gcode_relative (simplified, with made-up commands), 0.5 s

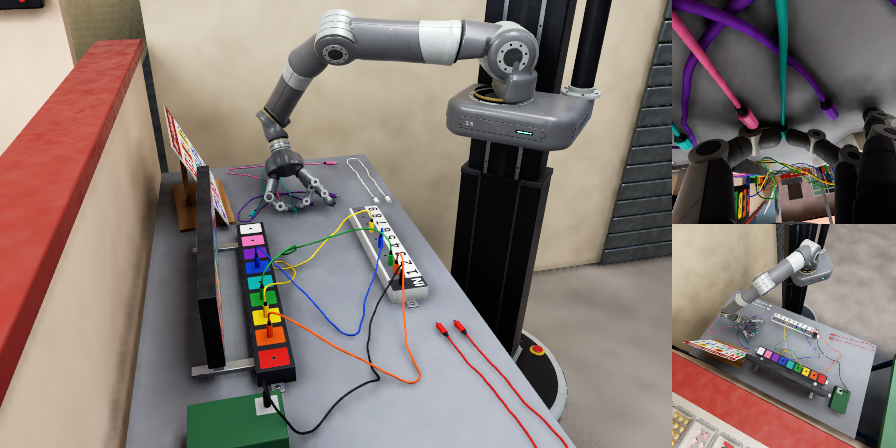R 244 -491 811, 36 50 -79, -66 74 17, 4, tips 0 -15 159, 30 108 170, 0 12 161, -30 99 175. Base. Camera 1370 367 1535, -74 -47 -48, -53 85 -1

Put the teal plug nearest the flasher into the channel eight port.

G91 G1 X-0.2 Y0.0 Z35.9 A0.0 B0.0 C0.0 S0.0
M100 (ring) 0.0 -4.7 1.5
